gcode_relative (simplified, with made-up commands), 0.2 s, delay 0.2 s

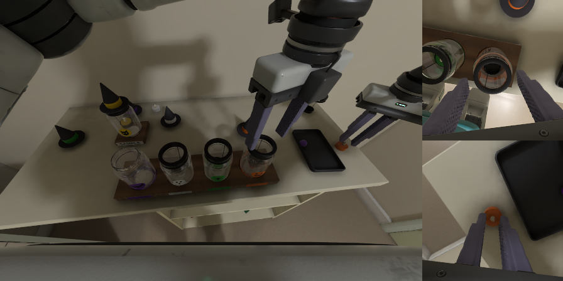R 424 -443 954, 0 0 -100, 54 84 0, 21. L 344 -124 1067, 0 0 -100, 42 -91 0, 75. Base. Head 0 52. Camera 145 0 1307, 61 0 -79, 0 -100 0

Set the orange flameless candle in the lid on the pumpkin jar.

T1 G91 G1 X0.1 Y-0.1 Z-0.4 A0.0 B0.0 C0.0 S0.1
